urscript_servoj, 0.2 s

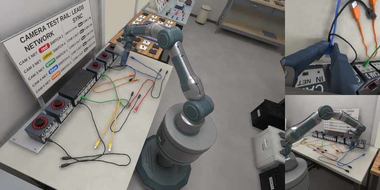R joints 56 50 68 18 73 -39, 451 -492 36, 14 31 -94, 38 86 34, 13. Torso joints 56. Base. Camera 483 512 842, -16 -65 -74, -98 5 17
servoj([0.9757, 0.8705, 1.1906, 0.3109, 1.2816, -0.6782])
rq_move(219)
set_torso([0.056])
set_base([0.000, 0.000, 0.0000])

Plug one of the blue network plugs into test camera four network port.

servoj([0.9591, 0.8145, 1.1897, 0.3209, 1.3306, -0.6612])
rq_move(255)
set_base([0.000, 0.000, 0.0001])
